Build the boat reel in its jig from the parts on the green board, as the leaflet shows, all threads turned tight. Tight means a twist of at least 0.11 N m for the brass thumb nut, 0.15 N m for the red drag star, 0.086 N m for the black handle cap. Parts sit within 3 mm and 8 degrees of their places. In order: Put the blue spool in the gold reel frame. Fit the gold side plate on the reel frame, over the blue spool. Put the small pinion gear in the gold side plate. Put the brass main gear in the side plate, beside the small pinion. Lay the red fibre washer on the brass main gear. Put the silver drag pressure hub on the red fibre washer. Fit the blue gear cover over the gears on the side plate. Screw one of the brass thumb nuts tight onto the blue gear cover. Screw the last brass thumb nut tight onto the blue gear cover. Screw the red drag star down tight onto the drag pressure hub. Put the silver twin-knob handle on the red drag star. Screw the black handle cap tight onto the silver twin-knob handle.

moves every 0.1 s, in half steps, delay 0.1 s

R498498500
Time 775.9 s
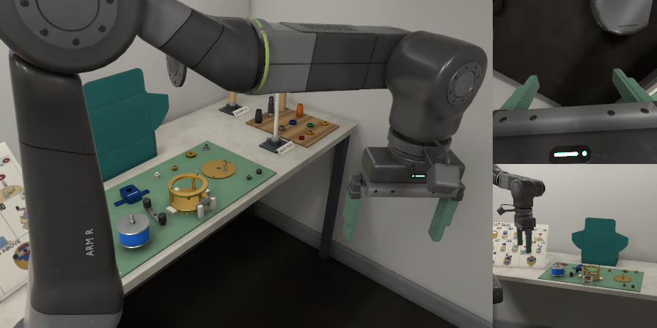C532 R551594353500600500400500499110e465512328

B502498500
B507494500
B513487500
B520481500
B527475500
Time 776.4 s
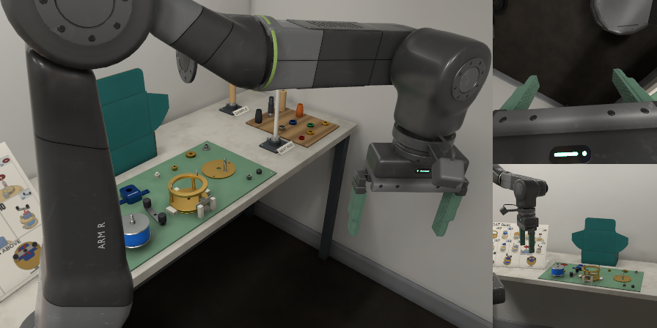C532 R554593357500600500400500499110e468512331

B533469500
B537464499
B541460499
B545457500
R498500502 B548454500
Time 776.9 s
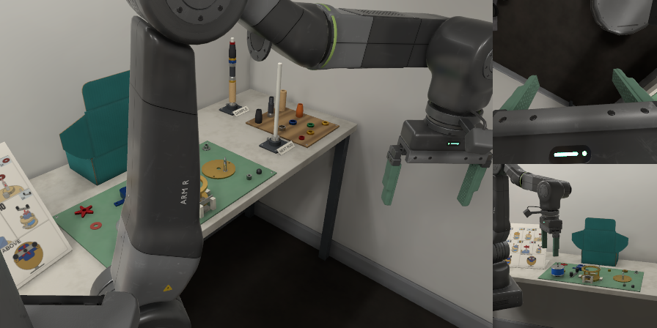C532 R573593376500600500400500499110e484512349

B550452500
B551451499
B552451499
B551452500
B549453500
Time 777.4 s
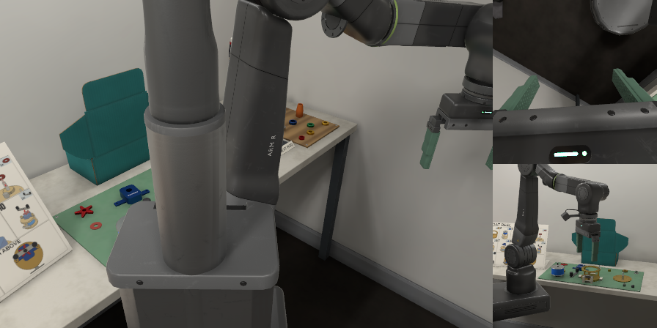C532 R598594403500600500400500499110e510512376

B547455500
B543459499
B539463500
B534468500
B529473500
